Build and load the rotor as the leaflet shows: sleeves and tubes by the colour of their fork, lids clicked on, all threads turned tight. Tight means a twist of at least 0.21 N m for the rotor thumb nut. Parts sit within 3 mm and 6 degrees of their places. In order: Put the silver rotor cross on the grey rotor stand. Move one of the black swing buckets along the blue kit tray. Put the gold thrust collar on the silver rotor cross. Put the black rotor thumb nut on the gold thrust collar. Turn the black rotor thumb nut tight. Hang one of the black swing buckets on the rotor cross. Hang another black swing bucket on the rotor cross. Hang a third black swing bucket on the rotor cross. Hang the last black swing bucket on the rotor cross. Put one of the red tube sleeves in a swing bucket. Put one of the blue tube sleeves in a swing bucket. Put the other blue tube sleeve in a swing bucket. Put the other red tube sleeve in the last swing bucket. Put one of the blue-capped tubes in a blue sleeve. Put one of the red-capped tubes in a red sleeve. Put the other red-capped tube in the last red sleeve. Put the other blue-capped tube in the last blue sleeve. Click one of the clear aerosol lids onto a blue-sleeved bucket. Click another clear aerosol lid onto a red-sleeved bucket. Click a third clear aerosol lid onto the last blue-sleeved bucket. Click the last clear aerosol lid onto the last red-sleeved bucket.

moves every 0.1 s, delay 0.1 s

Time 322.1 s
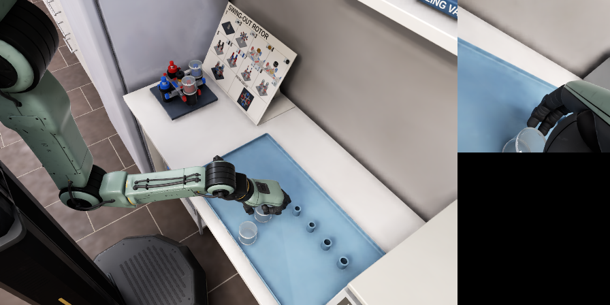C552 R524723372502600500597498522055t520520648i531594650m508594649r487548580e409676362

Rt500503500i500495500m500496500
Rt500503500i500495500m500496500
Ri500495500m500496500
Rt500498500i500501500m500496500
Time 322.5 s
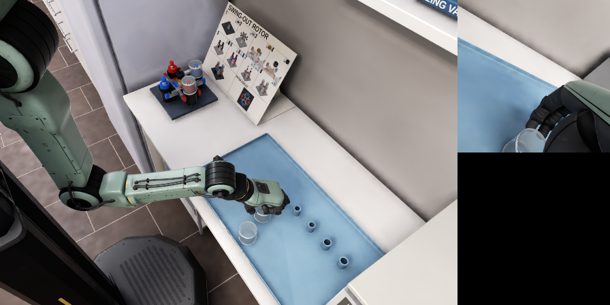C552 R524723372502600500597498522048t520522648i531588650m508589649r487548580e409676362

Ri500501500m500496500
Rm500500501
Rt500510499i500495499m500498499r500501499
Rt501520498i499490499m500493498r500500497
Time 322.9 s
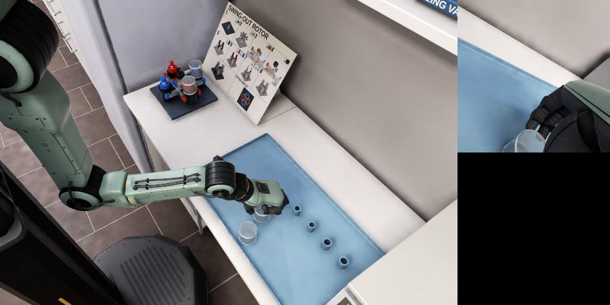C552 R524723372502600500597498522049t520520648i531589650m508587650r487548580e409676362

R500498501t502526495i499487498m500489496r500500496
R499484502m500488496
R497470505500498500500t501524495i498485497m500486496r500500497
R489463517500495500500i498486497r500500497
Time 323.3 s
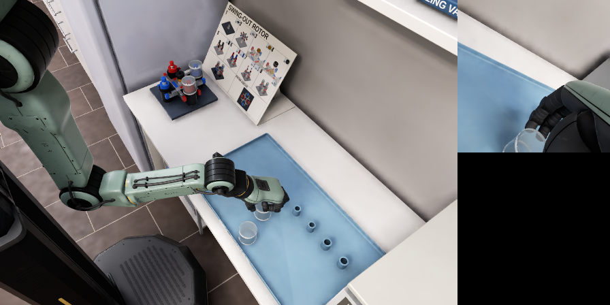C552 R523716373502600500597498523042t520525648i531586650m508586649r487548575e409676362

R480464531500492501500r500500497
R473472540500489501500t502525494m499488497r500501497
R470480545500487500500r500501497
R469487548500487500500
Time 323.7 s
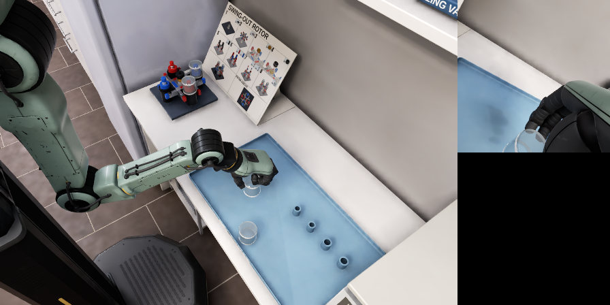C552 R514704387502600500593498536042t520524649i531586650m508585649r487549571e407676361

R468492549500487501500r500501497
R468494549501486501500
R467494549501486501500
R467494549501487501500t501525494r500502499
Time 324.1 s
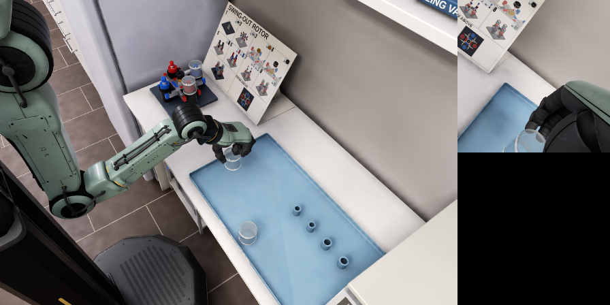C552 R498700411502600499583499556042t520524648i530586650m507585650r487550568e402675355

R468494550501487501500
R468494550501486501500
R468494550501486501500
R468494550501486501500
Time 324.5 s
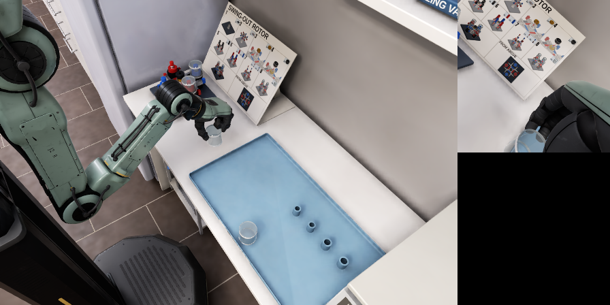C552 R483697432502600499570499572042t520524648i530586650m507585650r487552567e407676354

R468494550501486501500
R467495549501487501500
R468494549502487501500
R468494550501486501500
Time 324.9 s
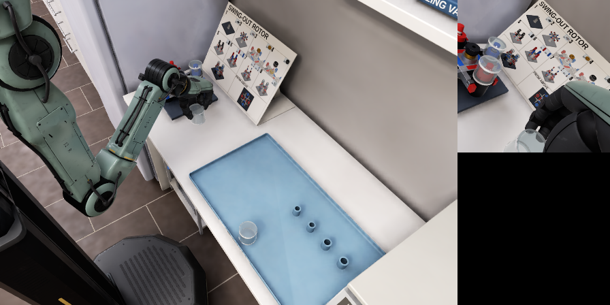C552 R470695451502600500556499583042t520524648i530586650m507585650r487552567e413676358

R467494550501486501500
R467494550501486501500
R468494550501486501500
R468493550501487500500
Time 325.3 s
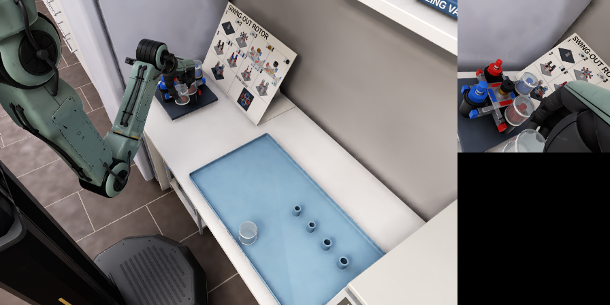C552 R455692473502600500537499593042t520524648i530586650m507585650r487552567e419676371

R468493549501487500500
R470494547501487501500
R473496542501489501500
R480500531501492501500
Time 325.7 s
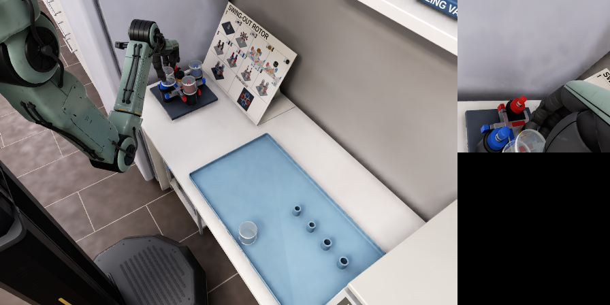C552 R440689496501600501517499598042t520524648i530586650m507585650r487552567e422672391

R487504519501495501500
R494504509501497500500
hold
hold
